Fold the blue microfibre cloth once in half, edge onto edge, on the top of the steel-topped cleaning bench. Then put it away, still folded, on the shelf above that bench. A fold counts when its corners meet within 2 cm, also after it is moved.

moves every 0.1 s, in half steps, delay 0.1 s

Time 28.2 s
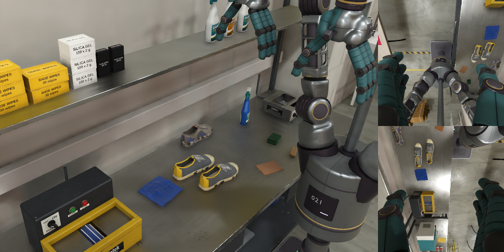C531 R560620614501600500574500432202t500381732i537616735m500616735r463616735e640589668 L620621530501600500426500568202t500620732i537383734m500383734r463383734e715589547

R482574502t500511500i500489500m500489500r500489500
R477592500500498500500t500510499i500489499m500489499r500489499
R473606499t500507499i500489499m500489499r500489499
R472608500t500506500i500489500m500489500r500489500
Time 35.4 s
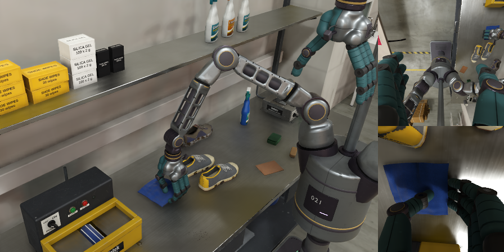C531 R492832627498600502578503438039t500465732i537532734m500532734r463532734e549652656 L620621530501600500426500568202t500620732i537383734m500383734r463383734e716588547

Rt500499500
hold
hold
hold
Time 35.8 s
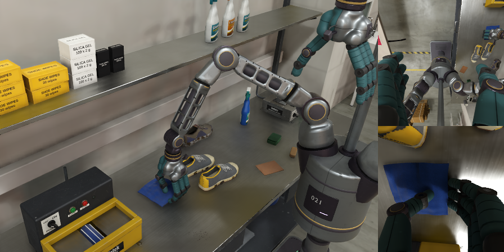C531 R492832627497600502578503438039t500465731i537532734m500532734r463532734e549652655 L620621530501600500426500568202t500620732i537383734m500383734r463383734e716588547

R503502500
Rt500498501i500501500
hold
Rm500501500
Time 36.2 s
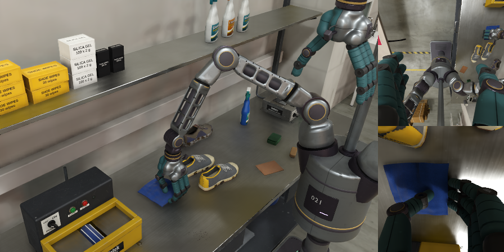C531 R492832627498600502578503438039t500465732i537532734m500532734r463532734e549652656 L620621530501600500426500568202t500620732i537383734m500383734r463383734e716588547

Ri500501501
hold
hold
Rt500504500i500495500m500496500r500496500
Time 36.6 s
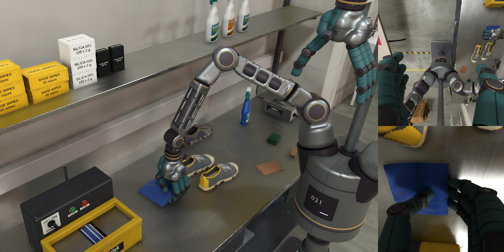C531 R492832627498600502578503438040t500465732i537532734m500533734r463532734e549652656 L620621530501600500426500568202t500620732i537383734m500383734r463383734e716588547

hold
R504504501t500505500i500495500m500496500r500495500
Rt500504500i500495500m500496500r500495500
Rt500504500i500495500m500496500
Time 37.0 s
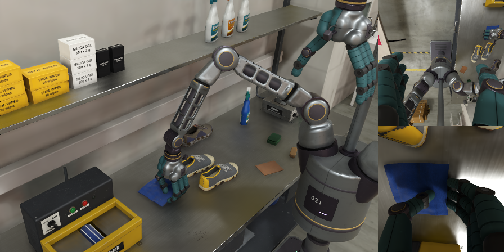C531 R491832627497600502578503438032t500469732i537528734m500529734r463528734e549652655 L620621530501600500426500568202t500620732i537383734m500383734r463383734e716588547

Rt500504500i500495500m500496500r500495500
Rt500504500i500496500m500496500r500495500
Rt500504500i500496500m500496500r500495500
Ri500496500m500496500r500495500
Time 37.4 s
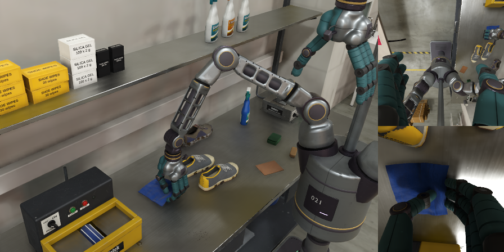C531 R491833627497600502578504438024t500472731i537523734m500525734r463523734e549652655 L620621530501600500426500568202t500620732i537383734m500383734r463383734e716588547

Rt500503500i500496500m500496500r500495500
R506504500t500503501i500496500m500496500r500495500
Rt500503501i500496500m500496500r500495500
Rt500499501i500496500m500496500r500495500
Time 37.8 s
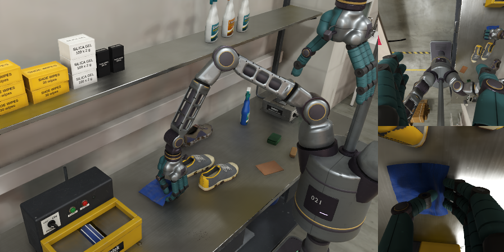C531 R491833628497600502578504438015t500476731i537517734m500519734r463516735e549652655 L620621530501600500426500568202t500620732i537383734m500383734r463383734e716588547

Ri500496500m500496500r500495500
Ri500496500m500496500r500495500
R506504500i500495500m500495500r500495500
Ri500495500m500495500r500495500
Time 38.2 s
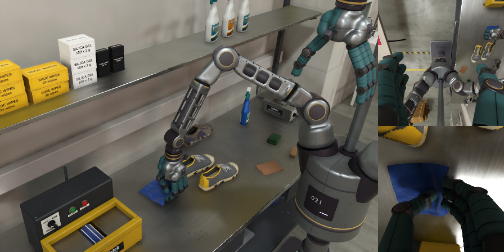C531 R491832627497600502578504438011t500476731i537513734m500515734r463511735e549652655 L620621530501600500426500568202t500620732i537383734m500383734r463383734e716588547

Ri500495500m500495500r500495500
Ri500495500m500495500
Ri500496500m500495500
Ri500500499m500498500
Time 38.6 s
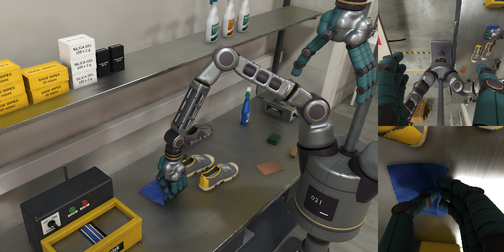C531 R491832627497600502578504438007t500475731i537507735m500510735r463505735e549652655 L620621530501600500426500568202t500620732i537383734m500383734r463383734e716588547

Rt500503499i500499499m500498499r500498499
Rt500506498i500498499m500497498r500497498
R506502500t500507498m500496498r500496498
R506502500
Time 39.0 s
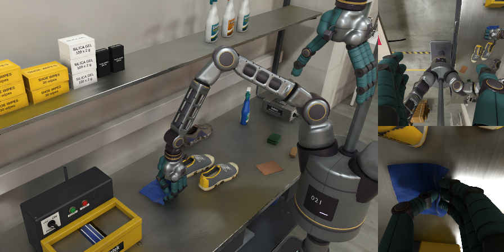C531 R491833627497600502578504438003t500477731i537505733m500509735r463503733e549652655 L620621530501600500426500568202t500620732i537383734m500383734r463383734e716588547

hold
R504504501
hold
hold
